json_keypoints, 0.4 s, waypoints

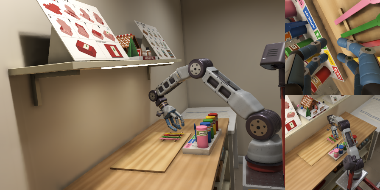R 767 -210 84, -59 24 -77, 64 -44 -63, 19, tips 18 -18 147, 18 17 146, -18 17 147, -18 -18 146. Base. Camera 376 1289 467, 37 -92 -11, -93 -37 -9
{"arm": {"points": [837.8, -239.7, 176.1, 754.2, -201.8, 96.4, 779.3, -218.9, 71.6], "thumb": [18.3, -17.7, 146.7], "index": [18.4, 17.5, 146.4], "middle": [-18.4, 17.4, 146.5], "ring": [-18.4, -17.9, 146.3]}, "base": [0.0, 0.0, 0.000]}

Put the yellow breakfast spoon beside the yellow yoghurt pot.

{"arm": {"points": [852.4, -259.6, 179.7, 782.3, -225.9, 86.2, 796.7, -259.3, 71.6], "thumb": [18.3, -17.8, 146.7], "index": [18.4, 17.0, 146.6], "middle": [-18.4, 17.7, 146.6], "ring": [-18.4, -18.0, 146.3]}}
